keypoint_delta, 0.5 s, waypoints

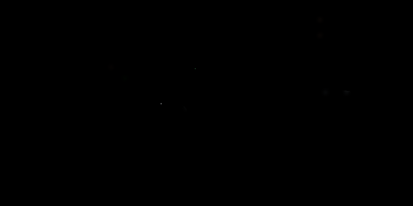R 73 1059 614, -51 62 60, 76 0 65, 110. L -127 1093 392, -50 58 64, 78 62 5, 110. Camera 2345, -14 94 31, 99 15 0

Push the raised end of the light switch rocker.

done
